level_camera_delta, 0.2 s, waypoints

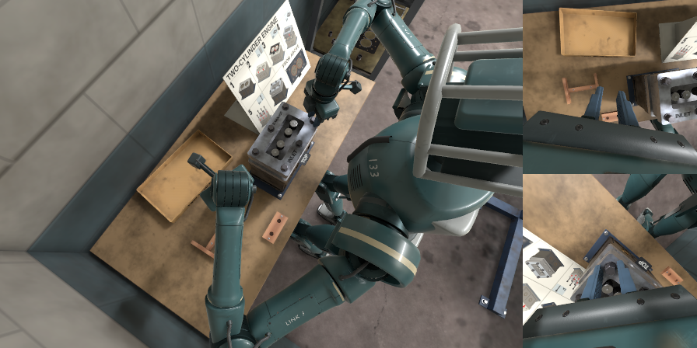R 159 677 408, 0 100 0, 37 0 -93, 26. L -99 617 172, -21 94 27, 79 0 61, 25. Base. Camera 898, -1 95 32, 100 1 0

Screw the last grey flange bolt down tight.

R500500500500467500500 L500500500 B500500500
